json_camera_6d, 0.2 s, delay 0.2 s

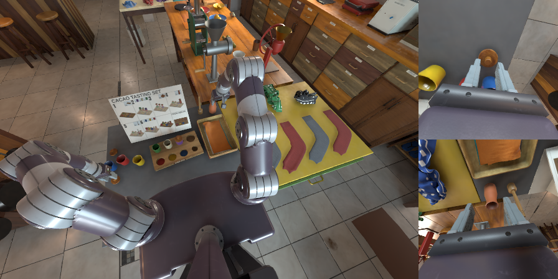R 56 -241 883, -10 17 98, -96 25 -14, 66. L -552 213 782, 0 49 87, -96 25 -14, 35. Base. Camera 844, 0 -49 -87
{"right": {"position": [0.056, -0.241, 0.883], "rotation": [0.272, 0.953, -0.137, -0.957, 0.254, -0.138], "gripper": 0.066}, "left": {"position": [-0.552, 0.213, 0.782], "rotation": [0.284, 0.838, -0.466, -0.959, 0.247, -0.141], "gripper": 0.035}, "base": [0.000, 0.000, 0.000]}

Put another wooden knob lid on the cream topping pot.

{"right": {"position": [0.056, -0.241, 0.884], "rotation": [0.271, 0.953, -0.137, -0.957, 0.253, -0.139], "gripper": 0.066}, "left": {"position": [-0.551, 0.219, 0.791], "rotation": [0.284, 0.838, -0.466, -0.959, 0.247, -0.141], "gripper": 0.032}, "base": [0.000, 0.000, 0.000]}
